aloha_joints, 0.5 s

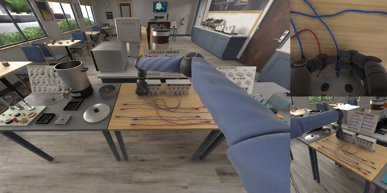R joints 93 4 -113 55 -70 12 54, 977 30 36, 6 0 -100, 0 100 0, 2, tips 0 -15 159, 15 7 161, -15 12 161. Torso joints 686. Base. Camera 144 -3 711, 77 0 -64, 0 -100 0
[1.626, 0.069, -1.973, 0.963, -1.227, 0.216, 0.935, 0.01, 0.000, -0.015, 0.159, 0.015, 0.007, 0.161, -0.015, 0.012, 0.161, 0.686, 0.000, 0.000, 0.000]

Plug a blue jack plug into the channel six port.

[1.620, 0.046, -1.984, 0.900, -1.228, 0.238, 0.901, 0.00, 0.000, 0.002, 0.148, 0.015, -0.008, 0.151, -0.015, -0.003, 0.152, 0.686, 0.000, 0.000, 0.000]
